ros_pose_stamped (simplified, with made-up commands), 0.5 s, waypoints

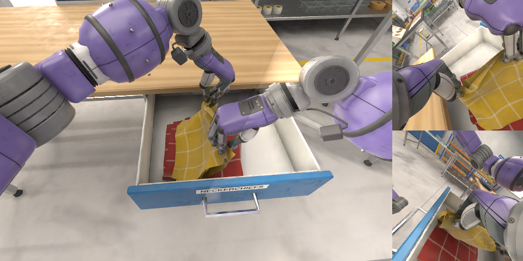R 415 -82 806, 2 23 -97, 1 97 23, 0, tips 14 35 125, 21 48 125, 5 50 126, -13 48 122. L 574 -84 806, 3 13 -99, 1 99 13, 0, tips 15 -34 124, 21 -47 124, 5 -49 127, -13 -47 122. Base. Head -5 52. Camera 200 -6 1150, 61 -5 -79, -9 -100 0
right_pose: {position: {x: 0.4146, y: -0.0823, z: 0.8063}, orientation: {x: 0.007, y: 0.993, z: 0.114, w: 0.011}}
right_gripper: {position: 0.0000}
right_thumb: {thumb_x: 0.0143, thumb_y: 0.0353, thumb_z: 0.1250}
right_index: {index_x: 0.0210, index_y: 0.0478, index_z: 0.1248}
right_middle: {middle_x: 0.0047, middle_y: 0.0501, middle_z: 0.1264}
right_ring: {ring_x: -0.0127, ring_y: 0.0476, ring_z: 0.1219}
left_pose: {position: {x: 0.5738, y: -0.0840, z: 0.8063}, orientation: {x: 0.005, y: 0.998, z: 0.066, w: 0.016}}
left_gripper: {position: 0.0000}
left_thumb: {thumb_x: 0.0147, thumb_y: -0.0336, thumb_z: 0.1244}
left_index: {index_x: 0.0210, index_y: -0.0467, index_z: 0.1245}
left_middle: {middle_x: 0.0050, middle_y: -0.0492, middle_z: 0.1268}
left_ring: {ring_x: -0.0128, ring_y: -0.0472, ring_z: 0.1221}
base: {forward: 0.0000, left: 0.0000, turn_left: 0.000}
head: {pan: -0.086, tilt: 0.908}

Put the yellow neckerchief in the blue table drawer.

right_pose: {position: {x: 0.4135, y: -0.1374, z: 0.7543}, orientation: {x: 0.007, y: 0.993, z: 0.113, w: 0.011}}
right_thumb: {thumb_x: 0.0205, thumb_y: 0.0784, thumb_z: 0.1015}
right_index: {index_x: 0.0179, index_y: 0.0237, index_z: 0.1117}
right_middle: {middle_x: 0.0050, middle_y: 0.0357, middle_z: 0.1180}
right_ring: {ring_x: -0.0125, ring_y: 0.0473, ring_z: 0.1215}
left_pose: {position: {x: 0.5736, y: -0.1387, z: 0.7538}, orientation: {x: 0.005, y: 0.998, z: 0.058, w: 0.019}}
left_thumb: {thumb_x: 0.0203, thumb_y: -0.0742, thumb_z: 0.1033}
left_index: {index_x: 0.0181, index_y: -0.0248, index_z: 0.1115}
left_middle: {middle_x: 0.0050, middle_y: -0.0346, middle_z: 0.1185}
left_ring: {ring_x: -0.0128, ring_y: -0.0470, ring_z: 0.1220}
head: {pan: -0.089, tilt: 0.906}
